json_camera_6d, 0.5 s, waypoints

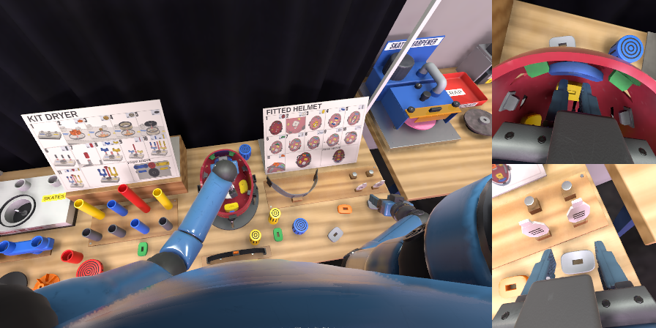R 531 137 952, 3 -19 98, 100 4 -2, 59. L -85 13 959, -9 -5 99, 98 -16 8, 19. Base. Head -8 61. Camera 964, 0 -48 -88
{"right": {"position": [0.531, 0.137, 0.952], "rotation": [0.035, -0.981, -0.189, 0.999, 0.040, -0.025], "gripper": 0.059}, "left": {"position": [-0.085, 0.013, 0.959], "rotation": [-0.153, -0.986, -0.064, 0.984, -0.158, 0.083], "gripper": 0.019}, "base": [0.000, 0.000, 0.000], "head": [-0.140, 1.069]}

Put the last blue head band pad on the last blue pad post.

{"right": {"position": [0.531, 0.138, 0.951], "rotation": [0.035, -0.981, -0.190, 0.999, 0.040, -0.024], "gripper": 0.059}, "left": {"position": [-0.084, 0.016, 0.954], "rotation": [-0.156, -0.985, -0.077, 0.982, -0.163, 0.092], "gripper": 0.019}, "base": [-0.001, 0.000, 0.001], "head": [-0.139, 1.068]}
